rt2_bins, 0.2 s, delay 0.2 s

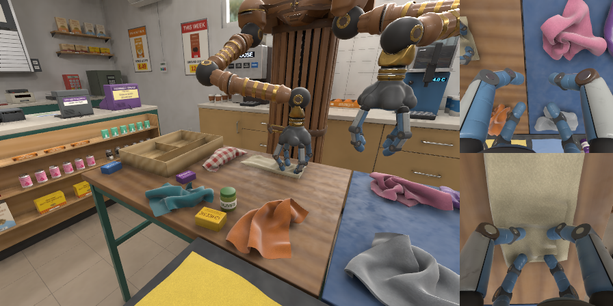R 444 164 18, 0 0 -100, -68 73 0, 56, tips 0 -41 178, 40 0 178, 0 35 178, -40 -1 178. L 540 426 189, 0 0 -100, -71 71 0, 70, tips 0 45 179, 45 0 179, 0 -45 179, -44 0 179. Base. Camera 1256 401 391, -77 -53 -36, -56 83 -2

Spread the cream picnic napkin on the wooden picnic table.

0 128 128 128 128 128 128 234 128 129 127 127 128 128 128 127 128 130 128 127 128 128 128 128 128 128 164 128 128 128 128 128 128 128 128 128 128 128 128 128 128 128
